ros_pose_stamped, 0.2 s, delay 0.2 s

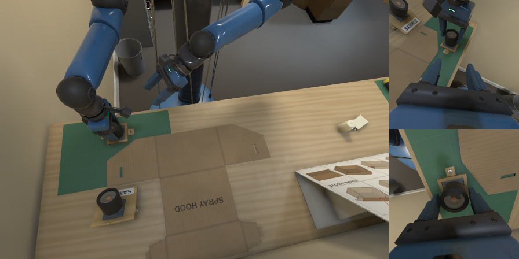R 462 -173 56, 0 0 -100, 94 34 0, 68. L 339 -51 129, 50 -62 -60, -78 -63 0, 59. Base. Camera 645 125 649, -37 -2 -93, -18 98 5
right_pose: {position: {x: 0.4622, y: -0.1733, z: 0.0563}, orientation: {x: 0.573, y: 0.820, z: 0.000, w: 0.001}}
right_gripper: {position: 0.0682}
left_pose: {position: {x: 0.3390, y: -0.0510, z: 0.1293}, orientation: {x: 0.808, y: -0.386, z: 0.401, w: 0.193}}
left_gripper: {position: 0.0592}
base: {forward: 0.0000, left: 0.0000, turn_left: 0.000}

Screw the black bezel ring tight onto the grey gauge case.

right_pose: {position: {x: 0.4626, y: -0.1733, z: 0.0558}, orientation: {x: 0.293, y: 0.956, z: 0.000, w: 0.001}}
right_gripper: {position: 0.0652}
base: {forward: 0.0000, left: 0.0001, turn_left: 0.000}
